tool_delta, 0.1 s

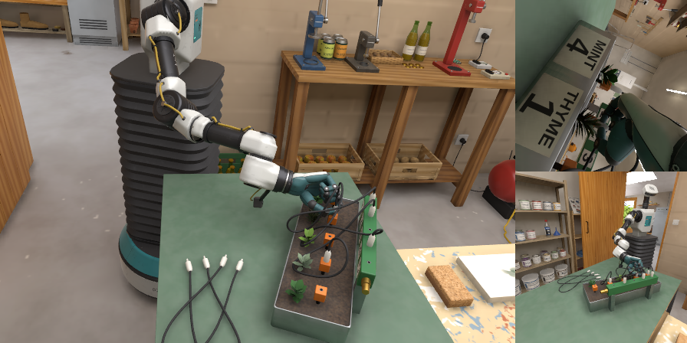R 253 597 772, 69 27 -67, 70 -3 71, 0, tips 16 36 106, 19 56 108, 7 45 62, -10 43 55, -22 42 50. Base. Camera 701, 5 54 84, 100 -9 0

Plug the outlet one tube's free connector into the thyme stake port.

R500501501500500500500t502512494i503488494m500500500r500500500l501499501 B500500500
